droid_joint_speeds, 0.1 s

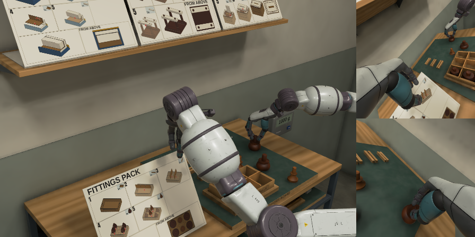R joints 134 32 -90 90 -108 64 -137, 887 -16 93, 3 1 -100, 94 34 3, 13, tips 22 42 153, 30 75 154, 6 77 154. L joints 131 66 -49 67 91 -101 -26, 733 629 322, 0 0 -100, -87 50 1, 32, tips 22 -32 154, 30 -84 155, 6 -84 154. Torso joints 286. Base. Camera -192 1451 1026, 68 -60 -43, -65 -76 3

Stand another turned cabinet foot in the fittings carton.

[0.00, 0.00, 0.00, 0.00, 0.00, 0.00, 0.00, 1.00, 0.000, 0.000, 0.000, 0.000, 0.000, 0.000, 0.000, 0.000, 0.000, 0.00, 0.00, 0.00, 0.00, 0.00, 0.00, 0.00, 0.73, 0.000, 0.000, 0.000, 0.000, 0.000, 0.000, 0.000, 0.000, 0.000, 0.000, 0.000, 0.000, 0.00]
